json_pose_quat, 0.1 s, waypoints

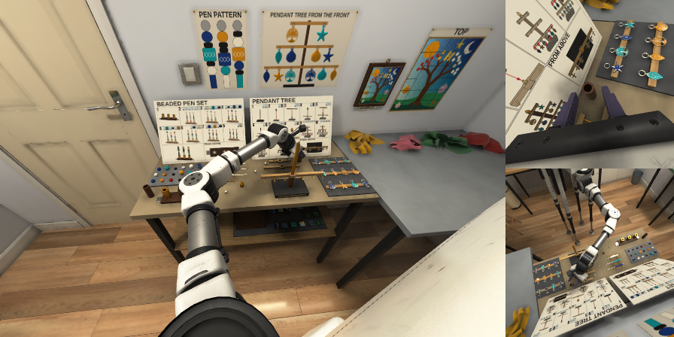R 751 -532 61, 11 -70 -71, -99 -15 0, 44. Base. Camera 246 -37 543, 68 -33 -66, -44 -90 0
{"arm": {"position": [0.751, -0.532, 0.061], "rotation": [0.248, 0.703, -0.601, 0.289], "gripper": 0.044}, "base": [0.000, 0.000, 0.000]}

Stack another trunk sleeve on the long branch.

{"arm": {"position": [0.754, -0.549, 0.043], "rotation": [0.248, 0.698, -0.606, 0.290]}}
